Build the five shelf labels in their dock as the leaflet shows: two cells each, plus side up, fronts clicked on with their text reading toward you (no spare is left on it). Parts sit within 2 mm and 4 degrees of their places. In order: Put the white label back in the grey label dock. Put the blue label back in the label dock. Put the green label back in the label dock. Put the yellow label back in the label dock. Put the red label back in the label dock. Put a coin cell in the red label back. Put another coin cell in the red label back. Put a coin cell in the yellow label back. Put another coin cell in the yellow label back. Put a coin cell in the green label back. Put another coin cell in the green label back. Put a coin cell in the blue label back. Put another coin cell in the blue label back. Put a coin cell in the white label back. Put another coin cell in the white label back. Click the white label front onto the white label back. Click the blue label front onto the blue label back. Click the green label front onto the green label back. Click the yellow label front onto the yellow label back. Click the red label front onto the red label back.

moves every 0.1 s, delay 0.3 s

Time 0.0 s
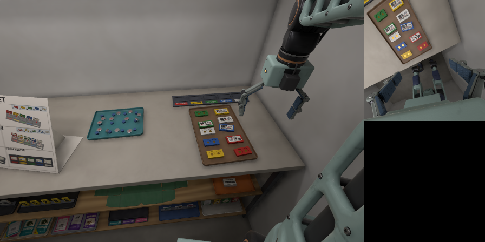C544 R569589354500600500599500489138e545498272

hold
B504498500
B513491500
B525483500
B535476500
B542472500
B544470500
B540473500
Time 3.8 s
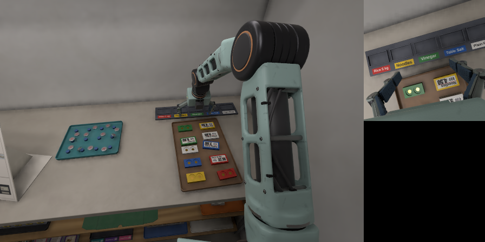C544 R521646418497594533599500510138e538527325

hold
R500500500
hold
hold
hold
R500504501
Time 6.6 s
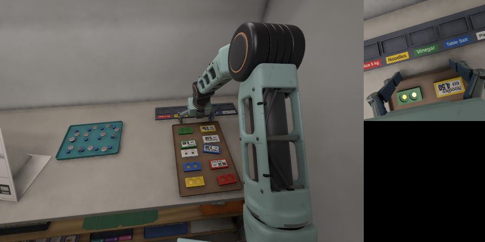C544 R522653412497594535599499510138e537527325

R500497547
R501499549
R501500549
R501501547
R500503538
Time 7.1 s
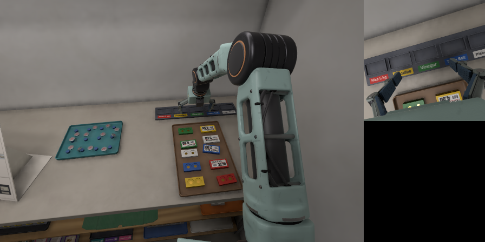C544 R522647427497594534600500509138e538534331

R500506527
R500506515
R500505505
hold
R500501500
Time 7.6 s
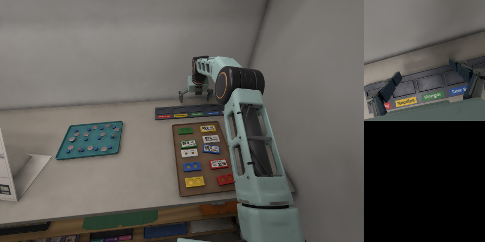C544 R523648449497594533600500509138e537556343

hold
hold
hold
hold
hold
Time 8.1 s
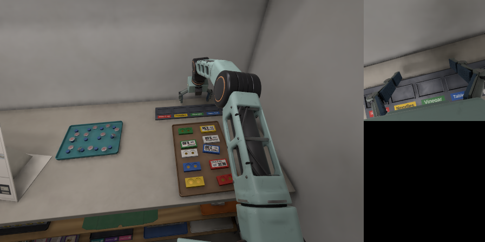C544 R523650450497594534600500509138e537558343

R500503500
R500506499
R500508499
R500508500
R500507500
R500505500
R500502498
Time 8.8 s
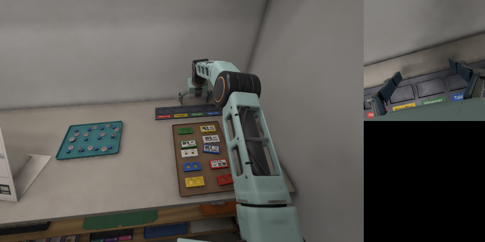C544 R523652450497594534600500509138e537559343

R500501495
R500501493
R500502491
R499503487499500500500
R499503483
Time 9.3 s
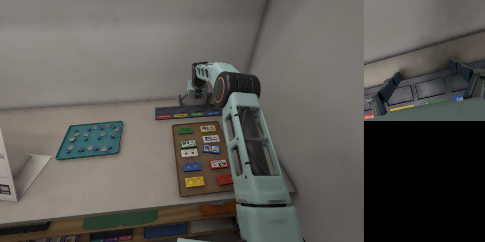C544 R523654449497594534600500509138e537558343

R498504482
R498504482
R497504482
R497504481
R497504483
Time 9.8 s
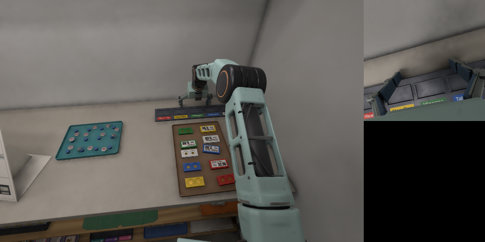C545 R522654446496593536599500510138e537553341

R498504485
R498504487
R498504488
hold
hold
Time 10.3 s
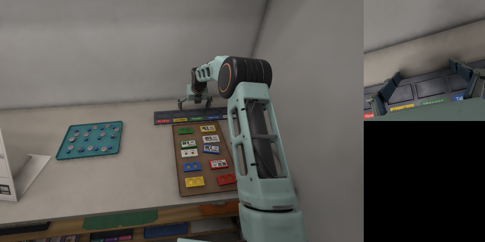C544 R521654440496593536599500510138e537547338

R498503496
R498501499
R498496500
R498491501
R499492501
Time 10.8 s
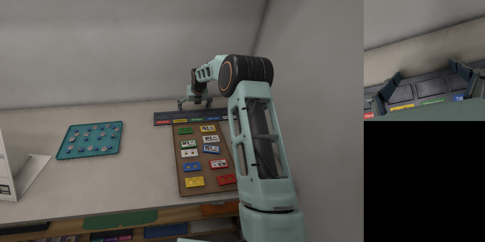C544 R521654439496594535600500510138e537546338

hold
hold
R500500500
R500498499
R500488496
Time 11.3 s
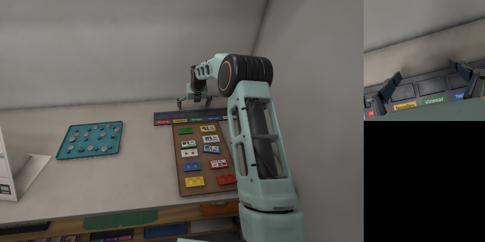C544 R521651439497594534600500510138e537546338

R501478489499500500460
R500471475497500500460
R498471463495500500460
R496478453494500499460e504466474
R495489447492500499460e503470475
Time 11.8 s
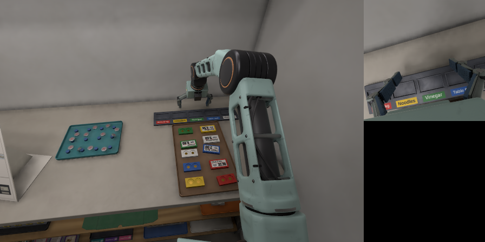C544 R521646437497594534600500510138e537541335

R494496445491499499469
R493498444491499499500
R493499443490500499500
R493499443490500499500
R493499444490499499500
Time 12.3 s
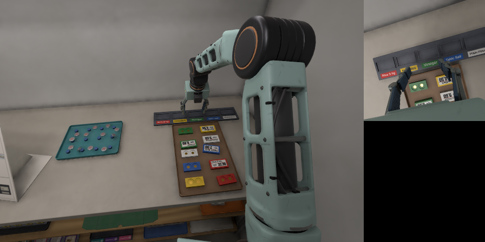C544 R518637411498597524599500510079e538524322

R493500444491499499500
R493502444492500499500
R493505447493500499500
R495512459494500500500
R497517474496500500500
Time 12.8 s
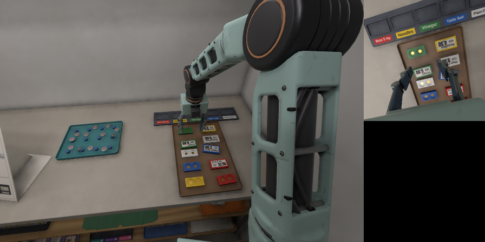C544 R514636381499600508599500511077e536513308

R498516488
R499510496
hold
R500501500
hold
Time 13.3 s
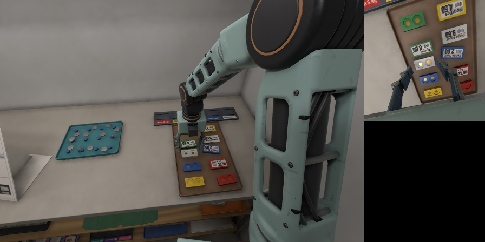C544 R512642362500600501599500511077e535510304

hold
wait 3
R501505501
R501509501
R501510501
R500508500
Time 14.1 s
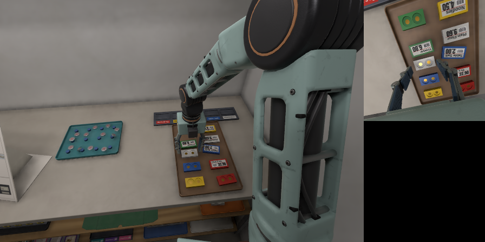C544 R512643362500600500599500511077e535510305

R500506500
R500505500
hold
R500501500
R500500500500500500488
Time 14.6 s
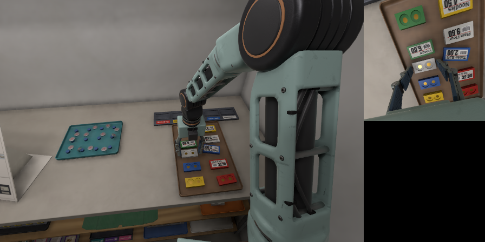C544 R512648362500600500599500511077e534512307

hold
hold
hold
hold
R500500500500500500494
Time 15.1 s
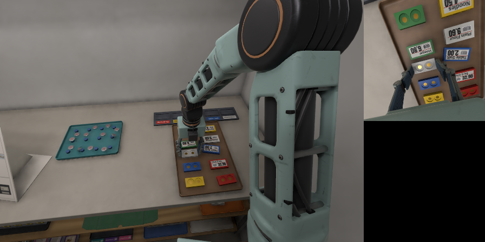C544 R512648362500600500599500511069e534513308

hold
hold
R501488501
R503476504
R512472515
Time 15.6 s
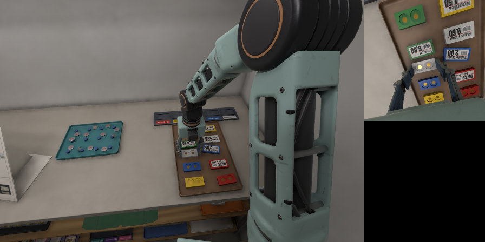C544 R512648362500600500599500511069e534513308

R522475527
R530484537
R533493541
R534499543
R534500543
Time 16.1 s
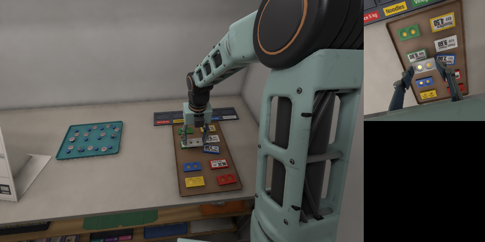C544 R519636371500600500599500511069e538510305

R534500542
R533500542501501500500
R534500543
R533501542
R534501542
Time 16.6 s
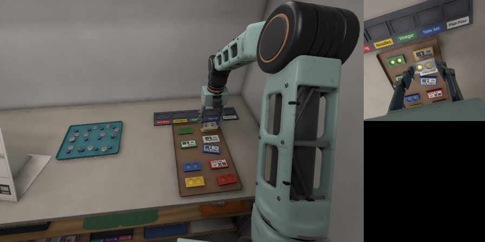C544 R538635394500600499599501511069e545520317

R533501542
R533502543
R532504542
R526510533
R518515523
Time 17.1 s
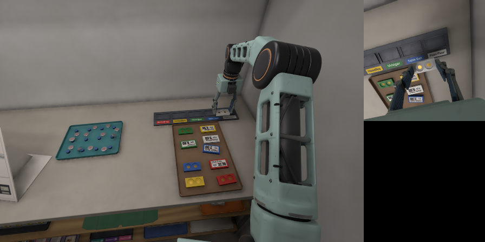C544 R557636417499600499599501510069e553538332

R509513513
R502509505
R499504501
hold
R500500500
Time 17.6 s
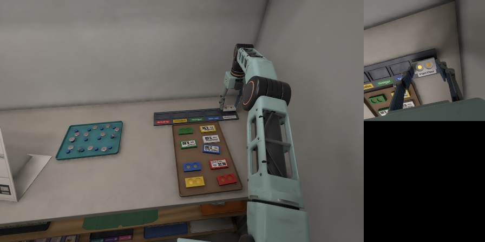C544 R567642430499600500599501510069e556563343

hold
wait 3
R500503500
R500507499
R500508499499500499500
R500506500
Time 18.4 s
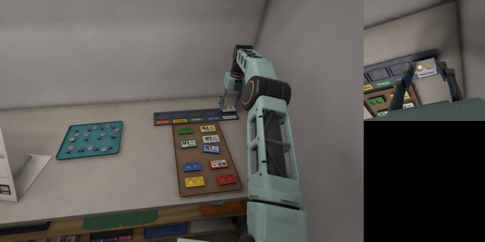C544 R567642430500600500599500510069e556562343

R499505500
R500504500
R500503500
R500503500
R500502500
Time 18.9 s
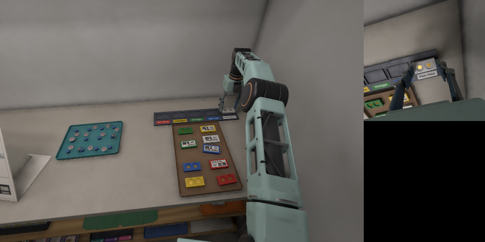C544 R567646430500600499599500510069e555564344

hold
hold
R500500500500500500510
R500500500500500500504
hold
hold
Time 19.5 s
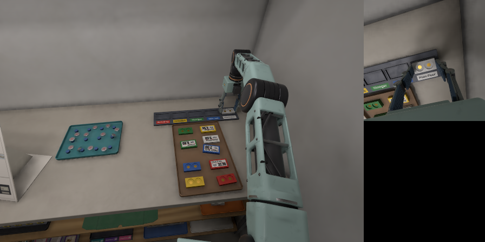C544 R567647430500600499599500510069e555565344

R500494499500501500500
R499482498500502500500
R494475491500505500470
R486478479500509500500
R480483469500513500500
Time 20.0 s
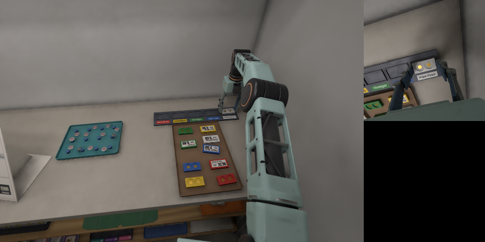C544 R567646429500600499600500510073e555564343

R475489460500518501500
R473495455500522501500e491451470
R472499453499525500500e488458470
R472500453499526500500e483464472
R471501452499528501500
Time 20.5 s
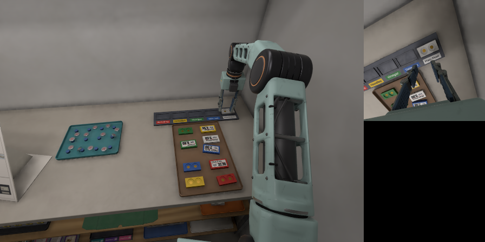C544 R558636417500600500599500489043e552539333

R471500453499529501500
R471500453499529500500
R472500453499529500500
R472500454499528501500
R472500454499527501500
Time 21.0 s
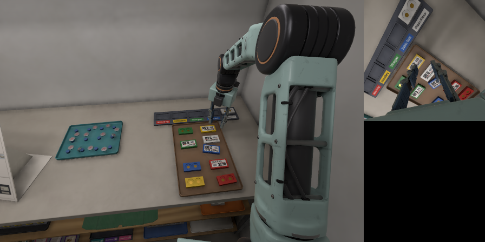C544 R543635391500600501581501442043e543519316

R471501454498526500500
R471501453498525500500
R472503455499522500500
R474506457500518500500
R480513468499512500500
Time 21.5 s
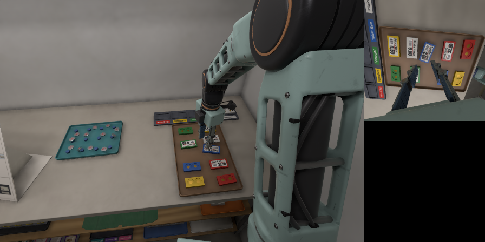C544 R528635368500600501545501411043e533508299

R487518480499508501500
R494516491
R499509498
R500504500
hold
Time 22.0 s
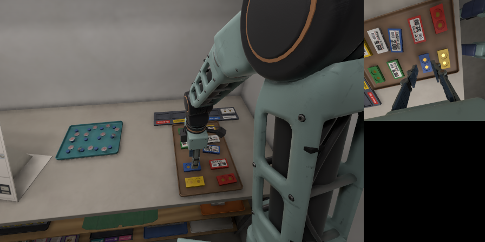C544 R514641346500600501512501401043e528504290

hold
hold
hold
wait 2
R500504501
R499508501
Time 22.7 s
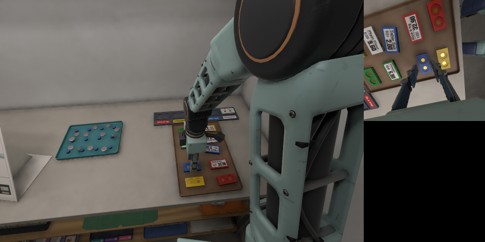C544 R514643346499600500511500401043e528505292

R499509501
R500507500
R500505500
R500504500
hold
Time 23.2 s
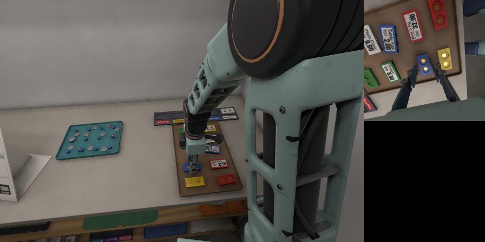C544 R514646346500600500511500401043e527506294

R500501499
R500501499500500499487
hold
R500500501500500500500
hold
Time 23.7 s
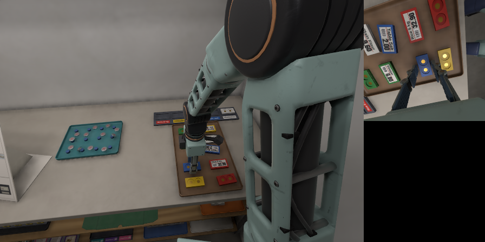C544 R514648346500600500511500401043e527507296

hold
R500500500500500500493
R500500500500500500504
hold
hold
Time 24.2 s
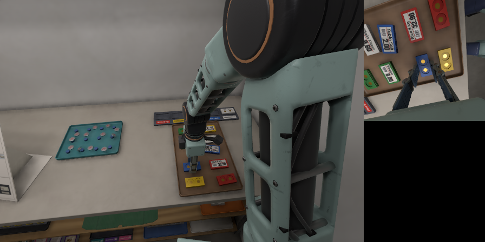C544 R514648346500600500511500401035e526507296

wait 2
R501488500
R502476504
R507472519
R513475535
R517484546
R518494549
